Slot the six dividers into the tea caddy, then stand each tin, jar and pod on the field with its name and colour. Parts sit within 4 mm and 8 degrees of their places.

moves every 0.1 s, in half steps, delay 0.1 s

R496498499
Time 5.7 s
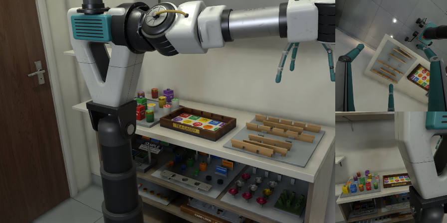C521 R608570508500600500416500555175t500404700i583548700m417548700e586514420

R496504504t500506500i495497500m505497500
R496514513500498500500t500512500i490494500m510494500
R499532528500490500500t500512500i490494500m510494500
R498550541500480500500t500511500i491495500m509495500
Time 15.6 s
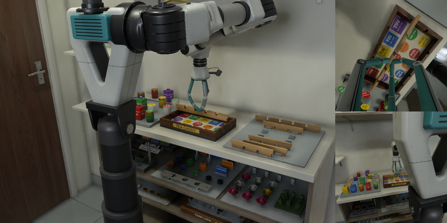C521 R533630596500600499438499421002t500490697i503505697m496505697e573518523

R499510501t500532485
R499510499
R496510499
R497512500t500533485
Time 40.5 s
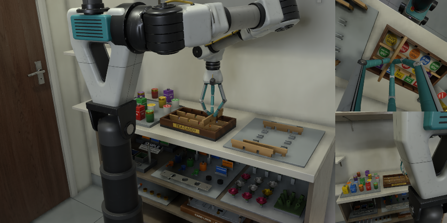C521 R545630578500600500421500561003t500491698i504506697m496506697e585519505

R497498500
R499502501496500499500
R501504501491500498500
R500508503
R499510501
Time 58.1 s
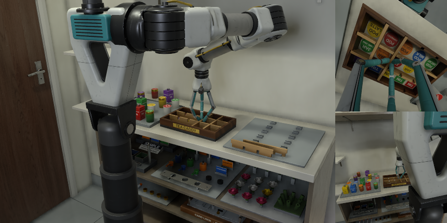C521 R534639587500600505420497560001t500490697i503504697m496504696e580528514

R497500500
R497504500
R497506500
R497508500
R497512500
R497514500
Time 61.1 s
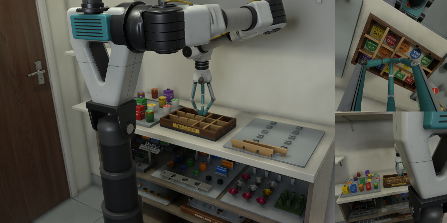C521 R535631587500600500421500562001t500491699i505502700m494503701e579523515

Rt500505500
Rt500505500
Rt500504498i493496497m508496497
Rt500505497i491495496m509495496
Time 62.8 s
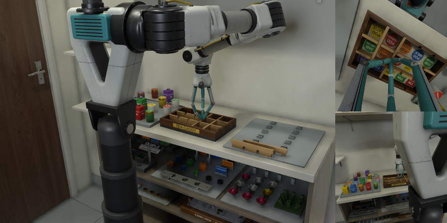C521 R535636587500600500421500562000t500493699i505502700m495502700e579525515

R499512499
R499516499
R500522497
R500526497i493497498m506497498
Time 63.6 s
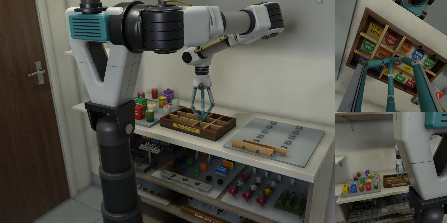C521 R535636587500600501421500562000t500492699i505500699m496500699e578527516

Rt500540479i453475468m546475468
R499500499t500540478i451474466m547474466
Rt500538480i452475468m546473468
Ri450474466m546472467
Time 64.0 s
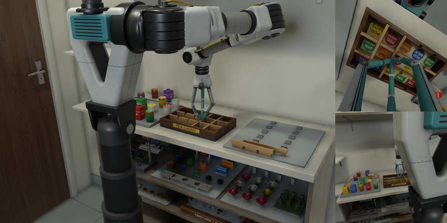C521 R535636588500600501421499562000t500497697i505499699m500504698e579526515

Rt500533483i454477470m540472471
R496496499t500493505i499512504m485494507
R496486499t500474514i524527519m457509524
R497474500i523526517
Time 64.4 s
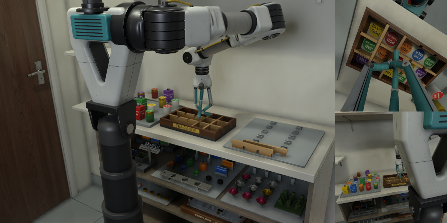C521 R535636588500600501421499562032t500515691i488479689m528497686e579526515

R500462494t500482509
R506452484m481500506
R519452466500504500500t500491503i506509503m483504506
R536464441500510500500t500485503i510512503m476503506
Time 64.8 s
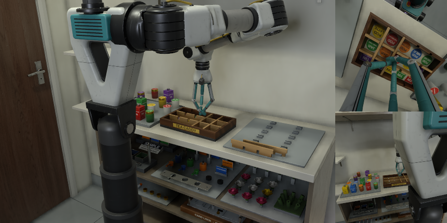C521 R536629585500600501422499562009t500504697i503487696m515502693e581522511

R544480427500522500500t500479503i515515503m471506506e540480426
R544490427500532500500t500481502i513516503m475508505
R538496437500538500500i504513500m487504501
R530500446497542500500i500508500m495501500
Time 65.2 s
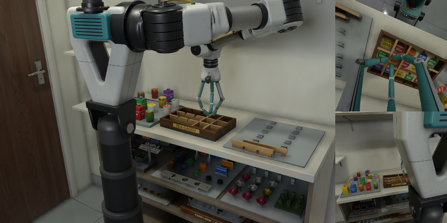C521 R544626573500600502433499574022t500482699i517504700m486510699e588520498

R526500453497544500500
R525500458499544499500
R523500459500544500500
R525500458500544500500
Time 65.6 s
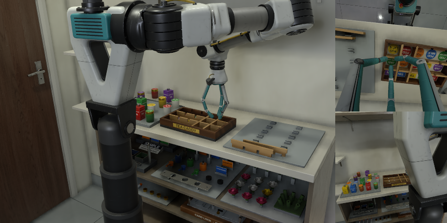C521 R550627565501600501456499590024t500482699i516509699m484509699e591521490

R525500458500544500500
R525498458500544500500
R523498456500544500500
R523498456500542500500
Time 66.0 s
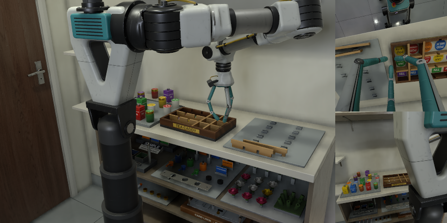C521 R554627557500600501482499598024t500482699i516509699m484509699e594522480

R525500458500542500500e510498450
R525500458499544501500
R523498459499544501500
R525498458499544499500
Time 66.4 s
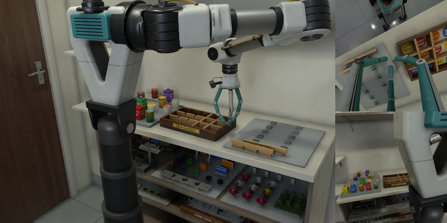C521 R559627550500600501509499600024t500482699i516509699m484509699e595522471

R525500458499544499500
R525500458499544499500
R525500458500544500500
R526498456500542500500
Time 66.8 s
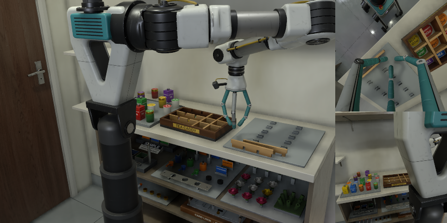C521 R564627542500600500535500594024t500482699i516509699m484509699e596523462

R530498449500542500500
R536500438500542500500
R540506431500534500500
R540514431500522500500
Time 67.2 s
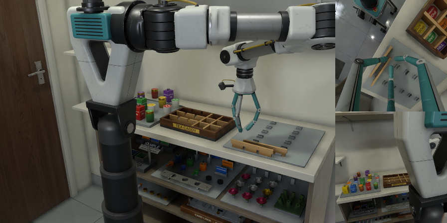C521 R571628532500600500558500582024t500482699i516509699m484509699e595524449

R534518441
R522520461499504499500
R510518480
R502514491
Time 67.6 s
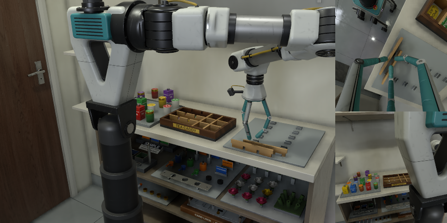C521 R576632523500600500561500579024t500482699i516509699m484509699e593526440

R499508499
R497502500500500500500e501492501
Re500492497
hold
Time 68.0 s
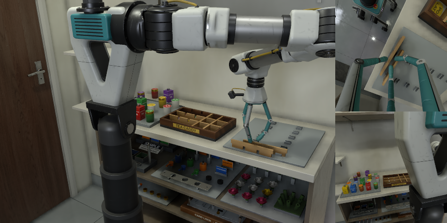C521 R576633523500600500561500579024t500482699i516509699m484509699e593525441

hold
hold
hold
R497506500
R494514500
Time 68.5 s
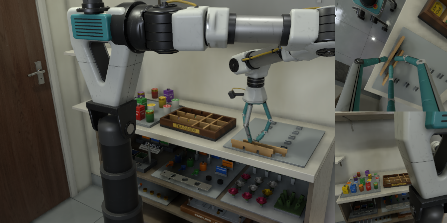C521 R576633523500600500561500579024t500482699i516509699m484509699e593525441

R494524500
R494526500
R497524500
R497516500t500503500i498499500m502499500
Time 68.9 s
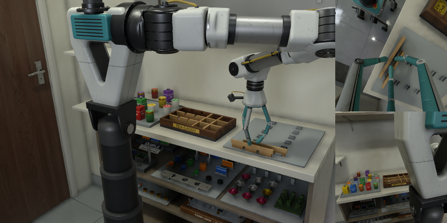C521 R576637523500600500562500579024t500482699i516509699m484509699e594527442

R497510500t500505500i496498500m504498500
R497504500i496498500
Rt500505500i496498500m504498500
Rt500504500i496498500m504498500
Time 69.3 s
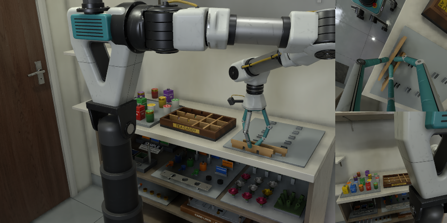C521 R576639523500600500562500579015t500487699i512507699m487507699e594527443

Rt500501500i499499500m501500500
Rt500514494i482489492m517490492
Rt500527487i467480481m532480482
Rt500531485i466478479m533478480
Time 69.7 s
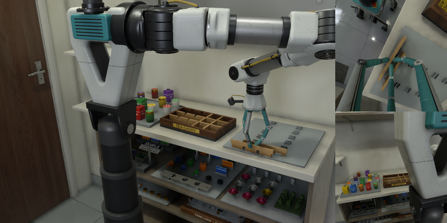C521 R576640523500600500561500579004t500490699i505506698m495506697e594527443

R497484500t500529486i472479483m527479484
R497468500t500531486i467477479m533477480
R495448503t500532485i465476477m535476478
R491438508
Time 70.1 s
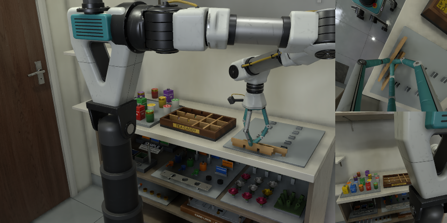C521 R576636524500600500561500579002t500491698i504506697m496506697e593526442

R473442530500498500500
R456452555500494500500t500531485i466476478m534477479e510482555
R442470574499482499500m533477479e512484589
R438482581499470499500e510486600
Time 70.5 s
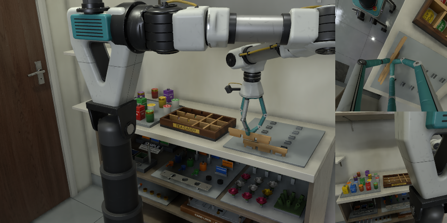C521 R571627530500600500560500580002t500491697i504506697m497506696e595523450

R442490574499462501500
R448492564500458503500
R456494555501456501500i465476477m534476478
R459496549500454500500
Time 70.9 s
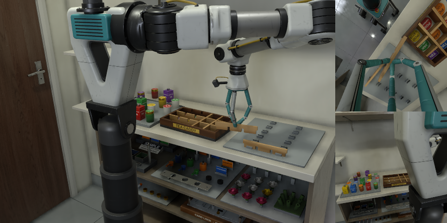C521 R561626543500600499539501592002t500491697i504506697m497506696e595522466

R462496549501454499500
R462496549500454500500
R462496549501456501500t500532485e492494557
R462494549501456501500
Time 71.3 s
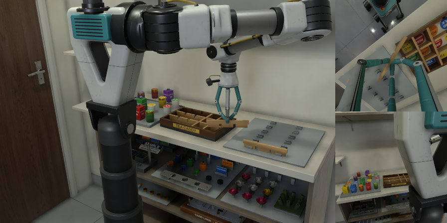C521 R555625552500600499512501599002t500491697i504506697m497506696e594521477

R460494548500456500500
R460496548500454500500t500531485i465476478
R459496549501454499500m533477479
R460496550501454499500i466476478
